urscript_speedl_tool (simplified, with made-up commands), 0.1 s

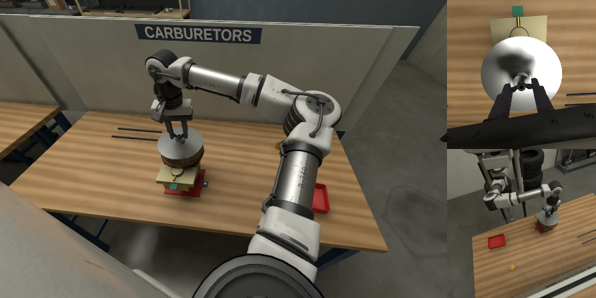R -149 415 454, 0 100 0, -100 0 -5, 35. Base. Head 26 47. Camera 640, 0 73 68, 100 0 0

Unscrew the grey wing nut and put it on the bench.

speedl(in_tool([-0.002, 0.001, -0.011, 0.03, -0.01, -0.88]), a=5)
rq_move(254)
set_base([0.000, 0.000, 0.00])
set_head([0.00, 0.00])
